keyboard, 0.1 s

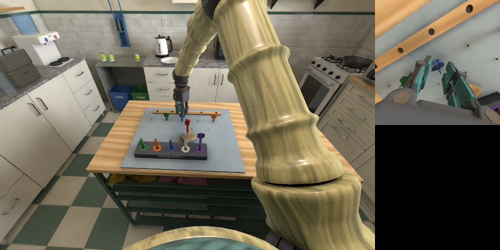R -35 552 762, 0 100 0, 67 0 -74, 34. Base. Head -23 41. Camera 635, 0 66 75, 100 0 0

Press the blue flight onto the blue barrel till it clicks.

> f6 s1
